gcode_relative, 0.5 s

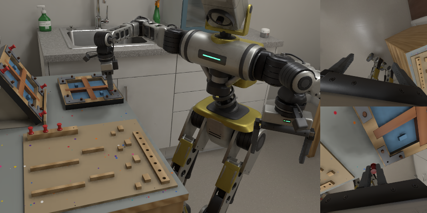R 221 -424 104, -10 9 -99, -66 -75 0, 15. L 330 369 205, 0 0 -100, 42 -91 0, 110. Base. Camera 1069 597 671, -68 -58 -45, -67 74 6

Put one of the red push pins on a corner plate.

T1 G91 G1 X-52.0 Y-16.8 Z-19.1 A0.1 B0.1 C0.5 S0.0
